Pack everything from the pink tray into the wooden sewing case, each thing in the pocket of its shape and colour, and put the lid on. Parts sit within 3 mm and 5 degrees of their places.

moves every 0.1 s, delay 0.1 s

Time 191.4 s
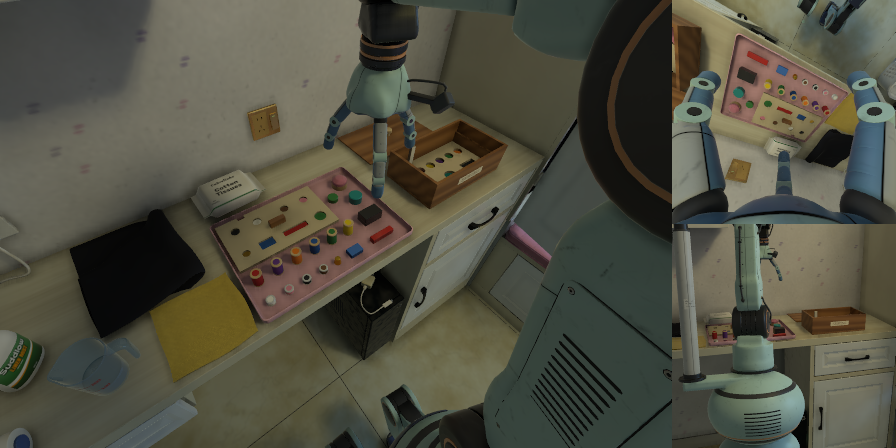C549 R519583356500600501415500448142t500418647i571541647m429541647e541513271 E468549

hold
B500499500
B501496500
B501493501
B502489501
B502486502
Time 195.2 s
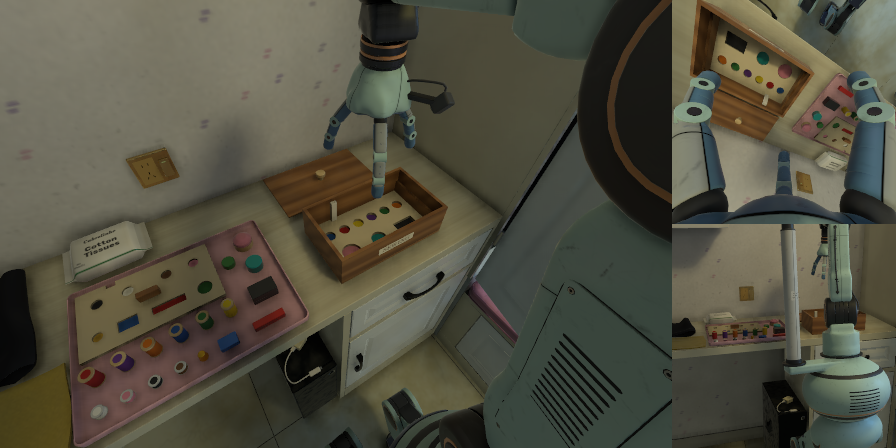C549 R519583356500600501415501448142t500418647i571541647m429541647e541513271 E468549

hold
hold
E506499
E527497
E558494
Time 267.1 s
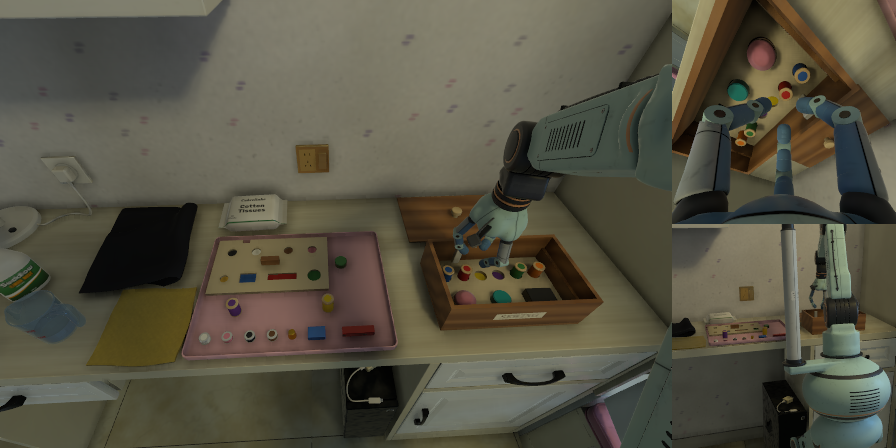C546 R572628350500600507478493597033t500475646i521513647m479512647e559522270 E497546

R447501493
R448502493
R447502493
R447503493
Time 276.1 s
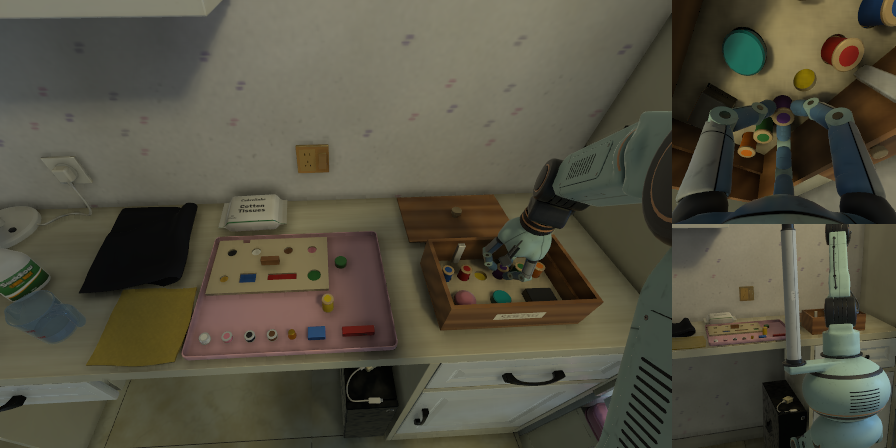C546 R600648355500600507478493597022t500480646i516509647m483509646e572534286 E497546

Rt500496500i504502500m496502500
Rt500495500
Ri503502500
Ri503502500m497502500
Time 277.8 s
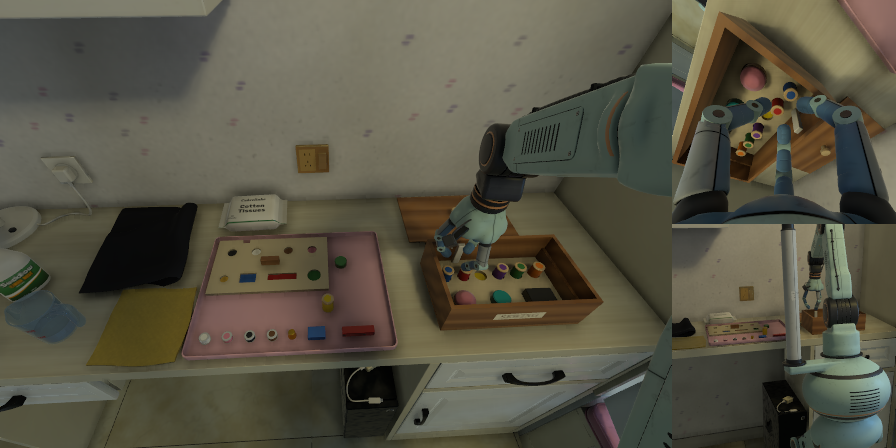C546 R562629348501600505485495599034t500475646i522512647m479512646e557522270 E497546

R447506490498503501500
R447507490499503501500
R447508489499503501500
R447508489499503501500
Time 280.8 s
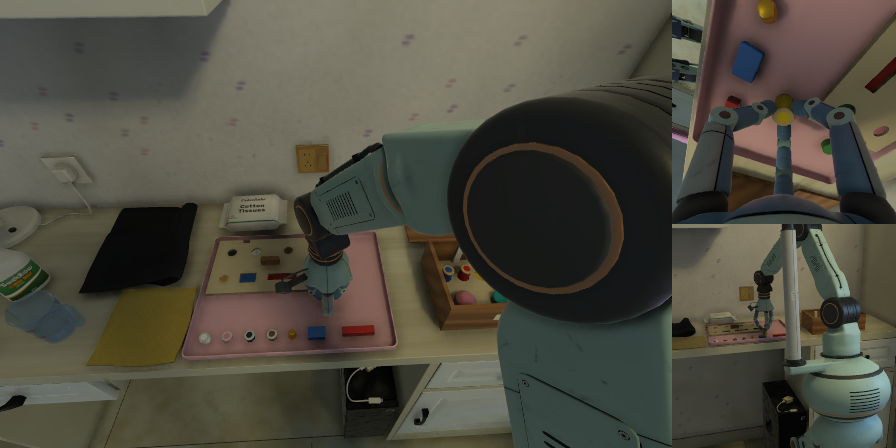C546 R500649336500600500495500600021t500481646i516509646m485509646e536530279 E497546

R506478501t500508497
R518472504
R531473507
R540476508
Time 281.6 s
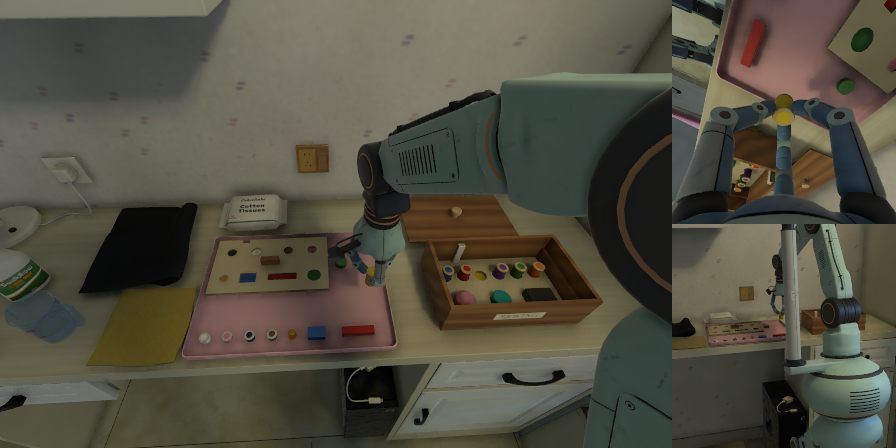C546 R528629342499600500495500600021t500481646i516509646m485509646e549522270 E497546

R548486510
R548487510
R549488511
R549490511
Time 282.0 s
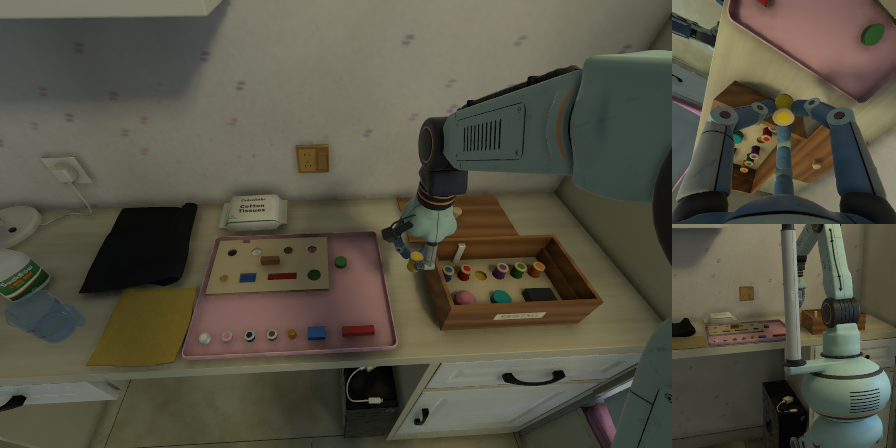C546 R550624346499600500495500600021t500481646i516509646m485509646e555521268 E497546

R549492511
R550495511i491493495m509493495
R549499511
R549507511
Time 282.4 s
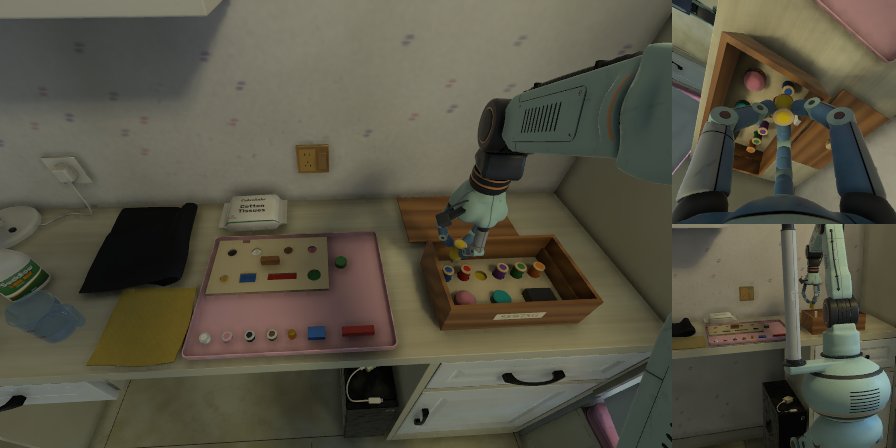C546 R571621351500600500495500600021t500481646i516509646m485509646e560523272 E497546

R546516510
R535528508
R525538506
R514540503
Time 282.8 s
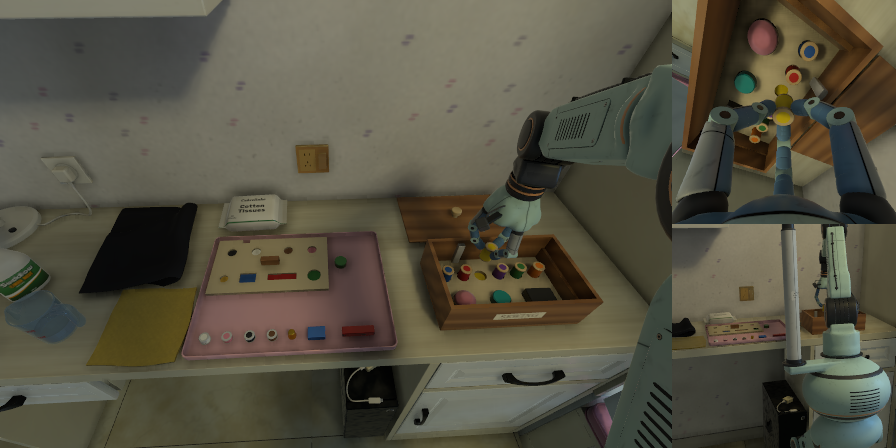C546 R588633354500600500495500600021t500481646i516509646m485509646e566529281 E497546

R505536501
R501522500
R500510499500500500500
hold
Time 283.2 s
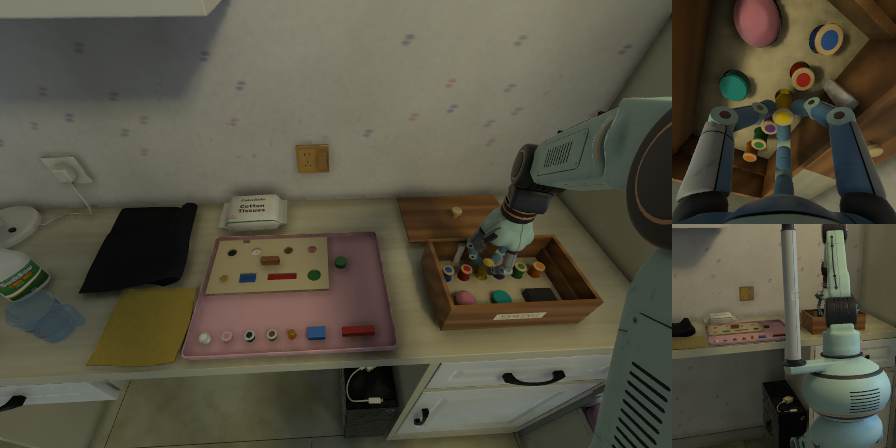C546 R589643355500600500495500600021t500481646i516509646m485509646e568532285 E497546

hold
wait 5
R500502500
R500505500t500509496
R499507500
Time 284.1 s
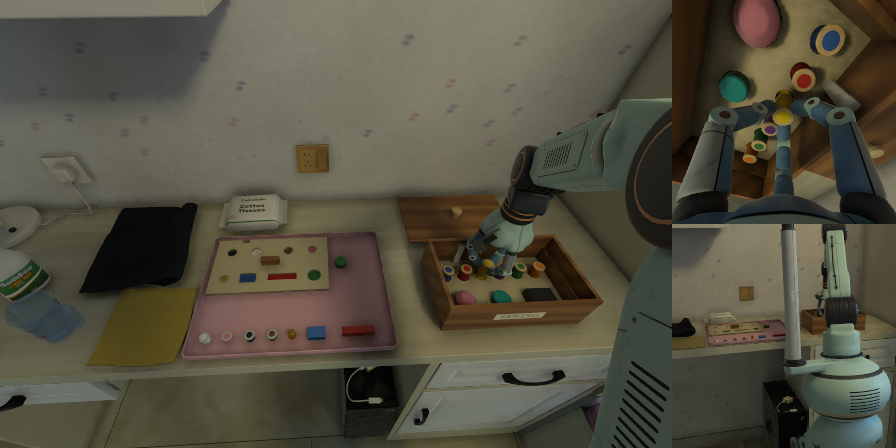C546 R589644355500600500495500600021t500481646i516509646m485509646e568533286 E497546

R499508500
R500508501
R501506501i491494496m508492496
R500503500
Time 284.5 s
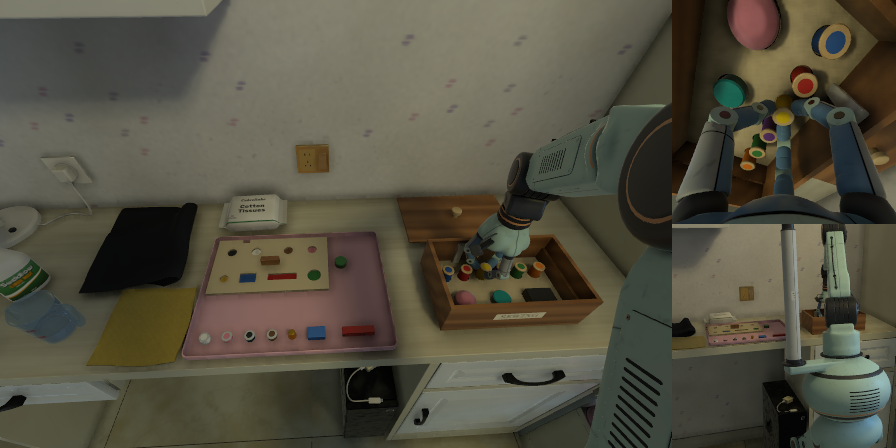C546 R589647355500600500495500600021t500481646i516509646m485509646e568534287 E497546

hold
hold
hold
Rt500505498i496497498m505496498
Rt500501500i500499500m501500500
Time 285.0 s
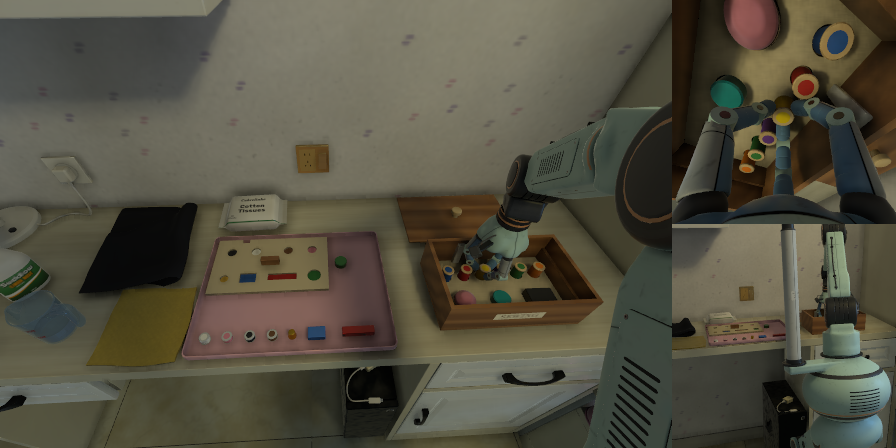C546 R589648355500600500495500600021t500481646i516509646m484508646e568534287 E497546

Rt500498500i502501500m498501500
Rt500496500i503502500m497502500
hold
Ri502501500
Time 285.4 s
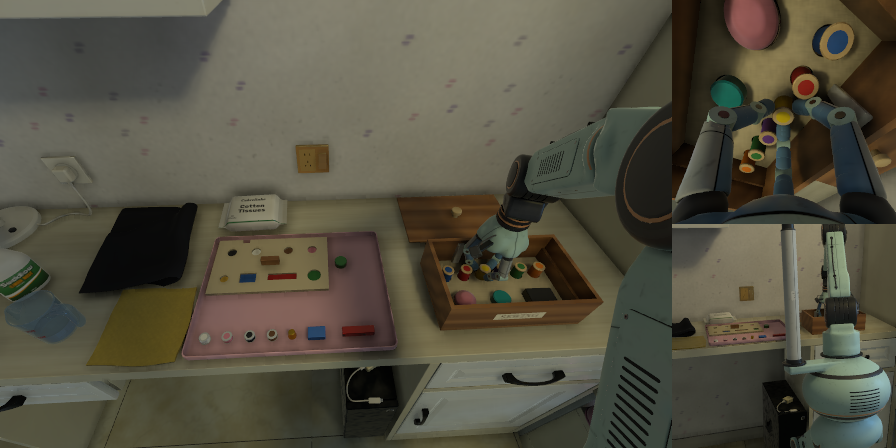C546 R589648355500600500495500600026t500478646i518510646m482510647e568534287 E497546

Ri502501500m497502500
Ri502501500
R500493500t500499500
R500481500
R494470500t500495500i505503500m496503500
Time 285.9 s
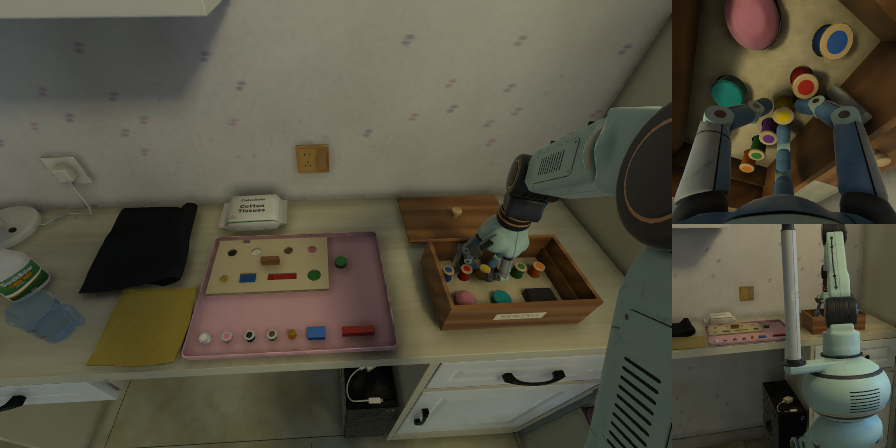C546 R589646355500600500495500600032t500476646i521512646m479512647e568532285 E497546

R485465501
R472467503
R459477503
R450486504
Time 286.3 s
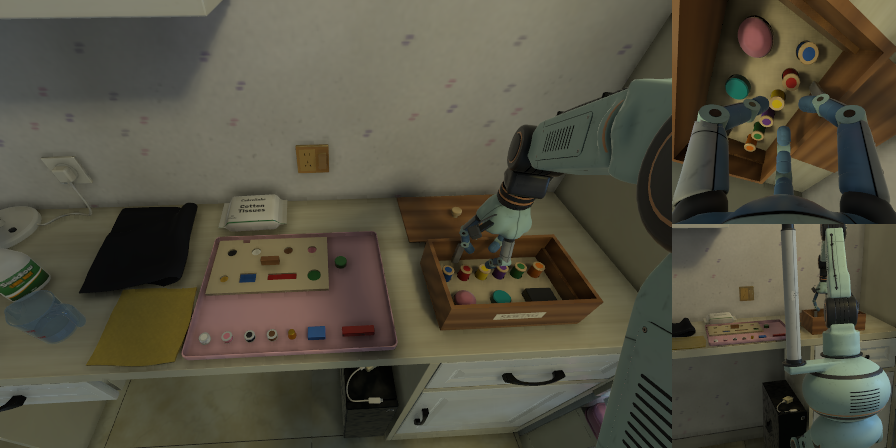C546 R580632356500600500495500600041t500472646i525514646m475514647e562528280 E497546

R447493505
R447497505
R447500504
R448502504
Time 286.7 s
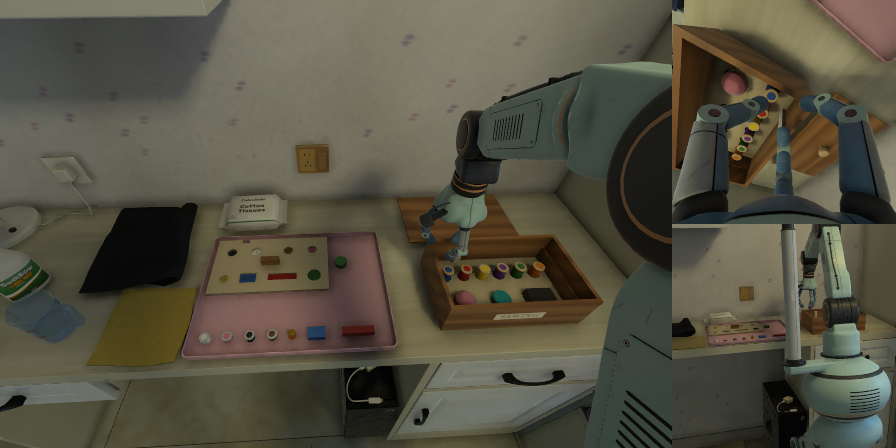C546 R557629357501600500495500600042t500471646i525514646m475514647e555527279 E497546

R447504504
R446505504
R446505505
R447505505
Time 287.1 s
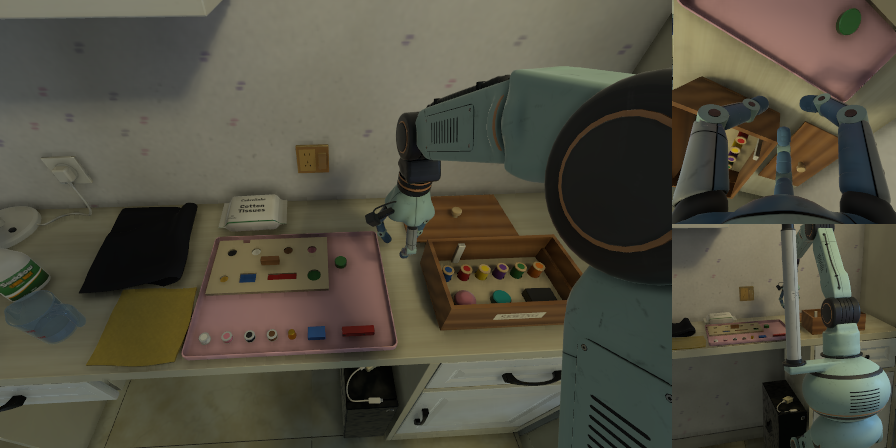C546 R533630359501600500495500600042t500471646i525514646m475514647e548530283 E497546

R448506504
R448507504
R447507505
R447507505
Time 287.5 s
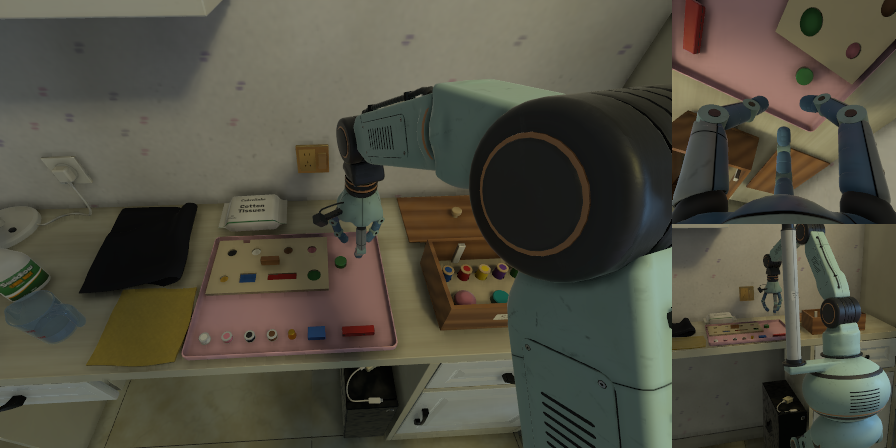C546 R510633361500600500495500600042t500471646i525514646m475514647e538536288 E497546

R447508504
R447508504
R447509504
R449510505
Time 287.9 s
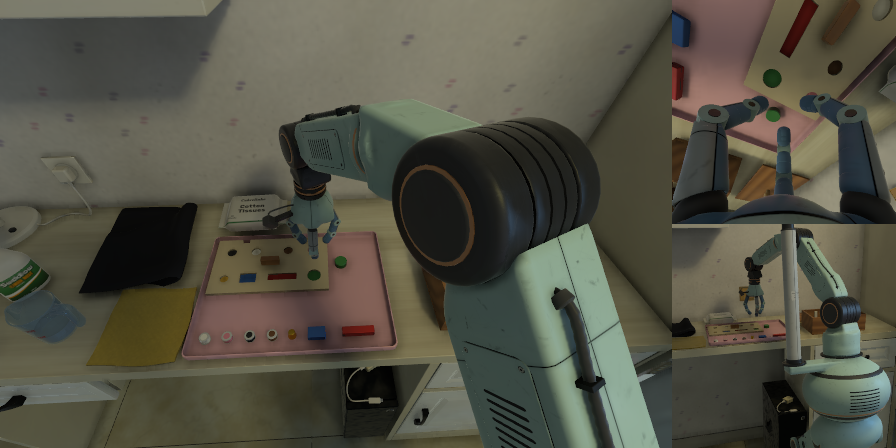C546 R486636363500600500495500600042t500471646i525514646m475514647e526545293 E497546

R450511504
R458514503
R472517502
R486515502
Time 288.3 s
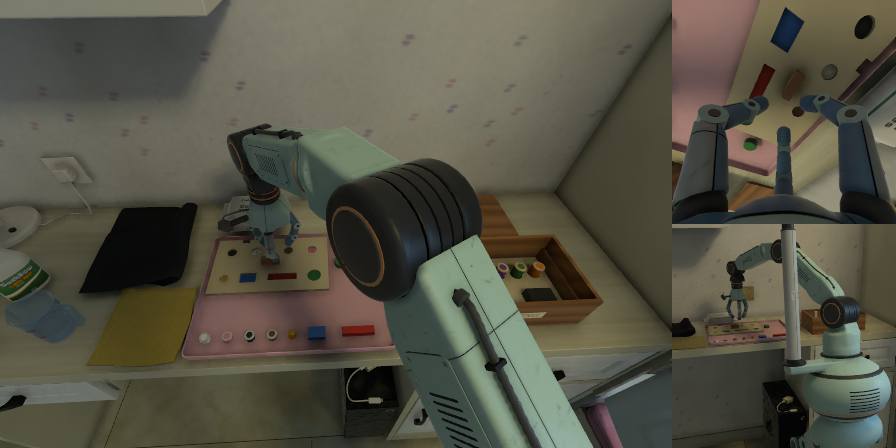C546 R467642364500600500495500600042t500471646i525514646m475514647e515557297 E497546

R495509501
hold
hold
R501500500
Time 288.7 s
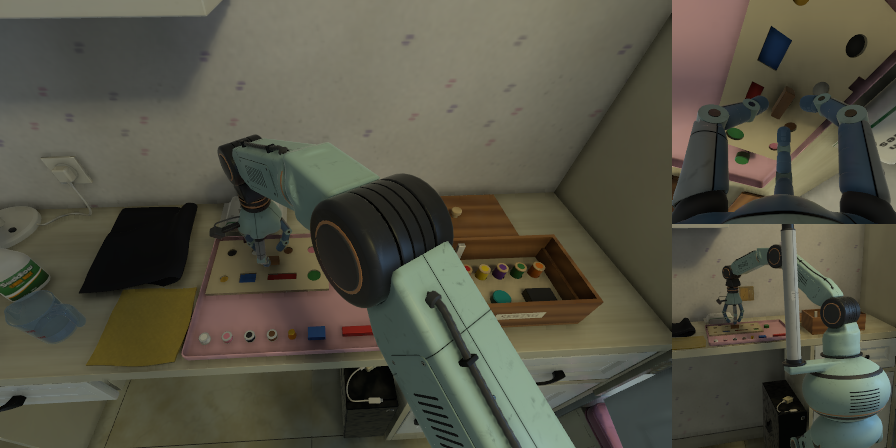C546 R464645365500600500495500600042t500471646i525514646m475514647e514559297 E497546

hold
R500500500500500499500
hold
hold
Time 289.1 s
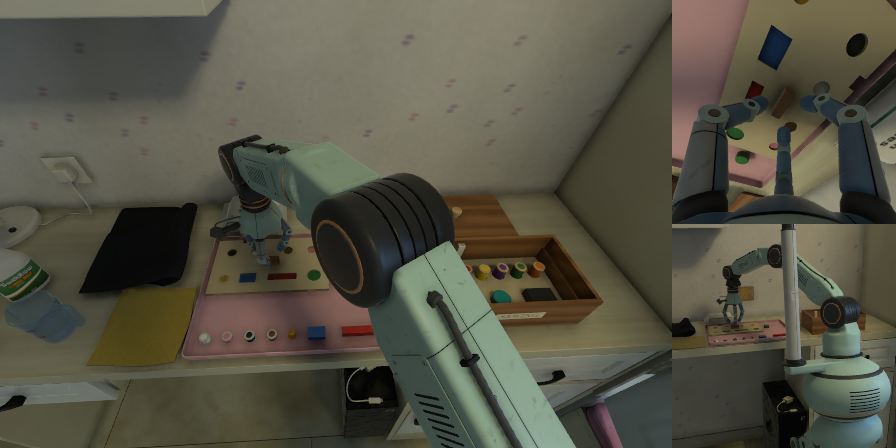C546 R464645365500600500495500600042t500471646i525514646m475514647e514559297 E497546

hold
R501505499
R500511499
R500513499
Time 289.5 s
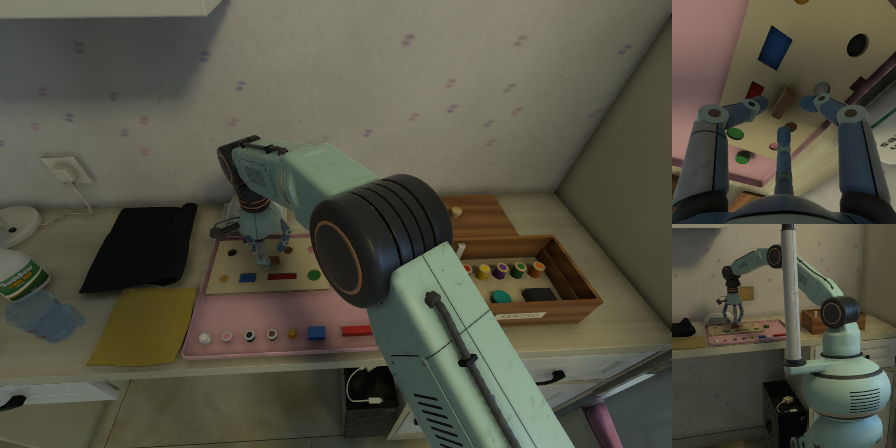C546 R464647364500600500495500600042t500471646i525514646m475514647e514559298 E497546

R500512500t500504500i496498500m505498500
R500508500
R500505500m504497500
Rt500504500i499499500m500499499
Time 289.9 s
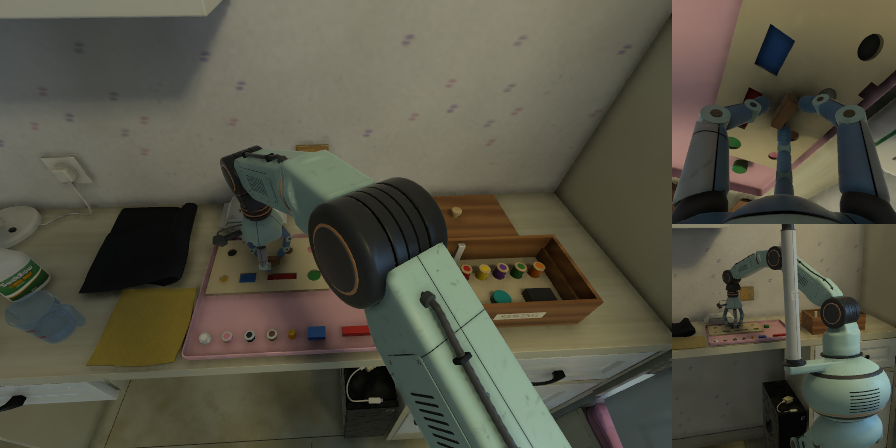C546 R464651364500600500495500600036t500475646i523513646m478513647e513561298 E497546

Rt500504500i501500500m499500499
Rm499500500
Rt500504500
Rt500504500m499500500
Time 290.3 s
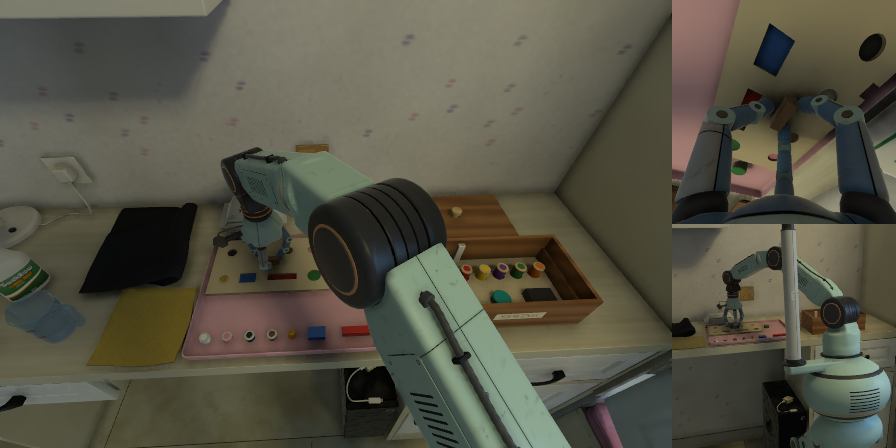C546 R464652364500600500495500600033t500479646i523514646m478513646e513561298 E497546

Rt500504500m499500500
Rt500504500
Rt500504500
Rt500504500
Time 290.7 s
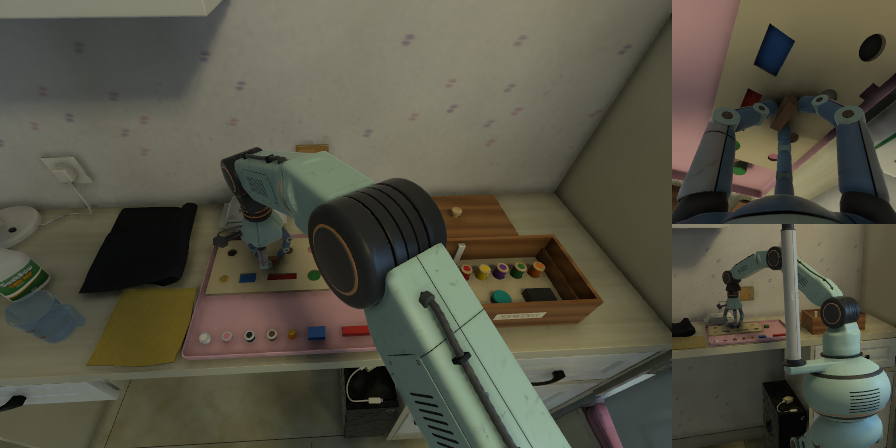C546 R464652364500600500495500600031t500484646i523514646m477514646e513561298 E497546

Rt500504500
R500498500t500501499i498498499m502498499
R500487500t500504497i492495497m508495497
R502475500t500508495i487492494m513492494
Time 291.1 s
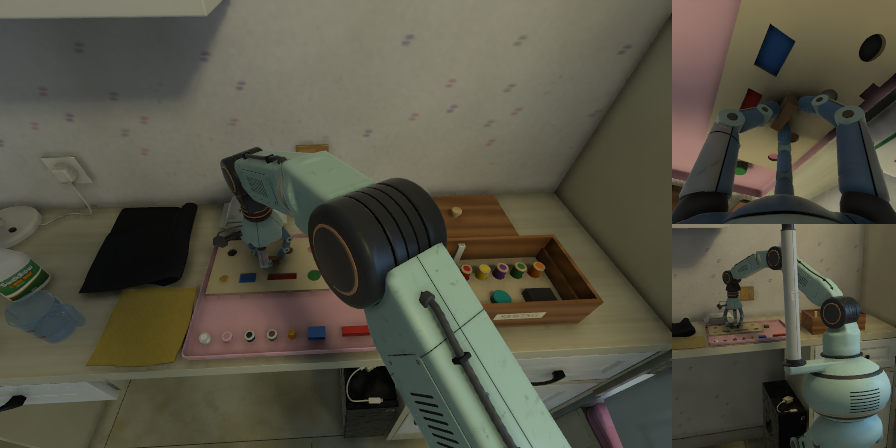C546 R464651364500600500495500600029t500486646i523513646m478514646e514560298 E497546

R508470498t500510495i488493495m512492495
R517469497i491495496m508495496
R531473496t500496504i504502504m496502504
R543478495499500500500t500495505i505503505m495503505
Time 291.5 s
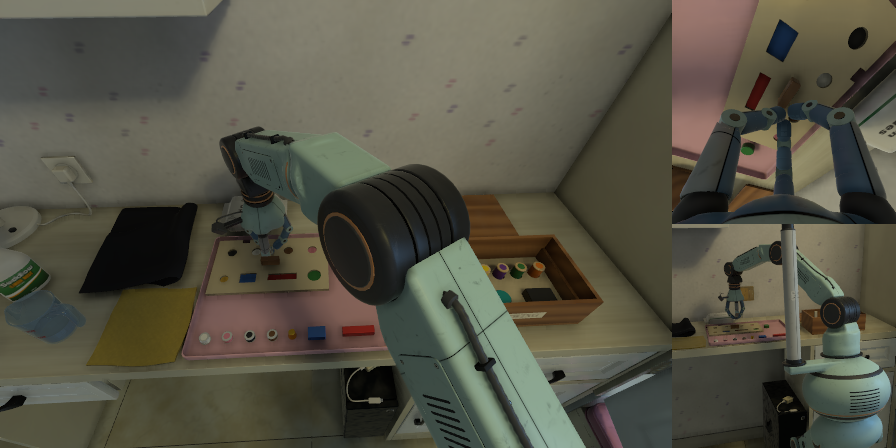C546 R470638363500600500495500600003t500495642i510506641m490506641e520550294 E497546

R550482493t500497504i504502505m496502505
R551485493499500500500t500502501i500500502m500500502
R552487493t500504501i497498501m503498501
R552489493498500499500t500504500i496498500m504498500
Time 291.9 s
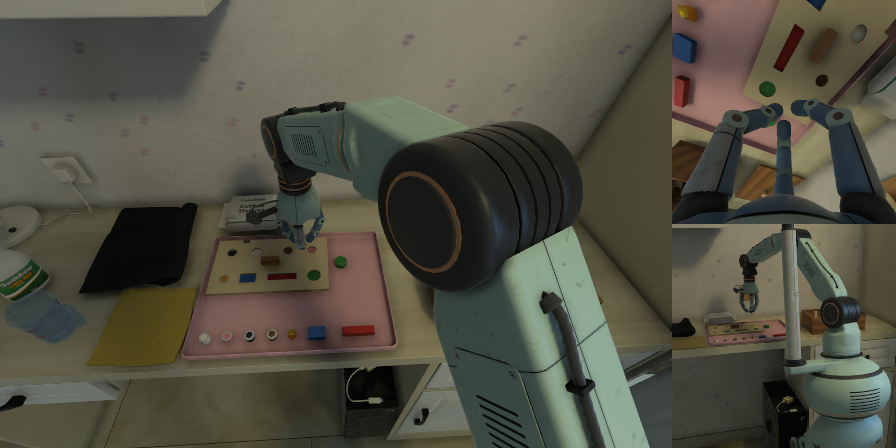C546 R491630361499600500495500600012t500491646i515509646m485508646e533537288 E497546

R550490493t500504500i496498500m504498500
R551490493i495497500m505497500
R552490493499500500500i496497500
R551490493i495497500m505497500
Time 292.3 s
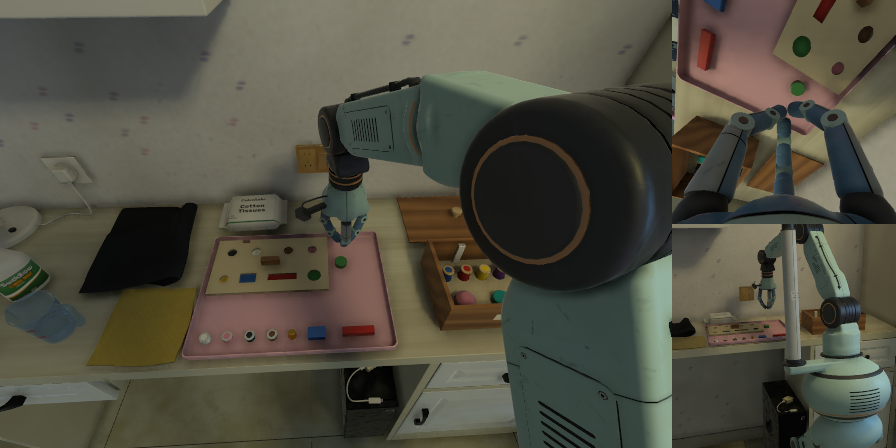C546 R514626358500600498495502600003t500495647i510506647m490506647e543530282 E497546

R551491494498500499500i495497500m505497500
R551491493i494497499m506497499
R552492493t500504498i494497497m506497497
R552492493t500505498i494497496m506496496
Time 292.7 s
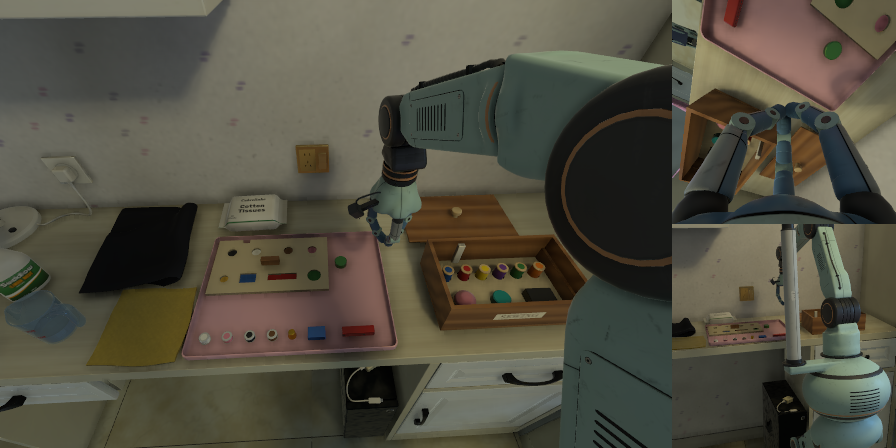C546 R537622354500600497495503600000t500494647i508504648m492504648e552525276 E497546

R551493494499500500500i494497496
R551493494
R551495493499500499500
R551496493
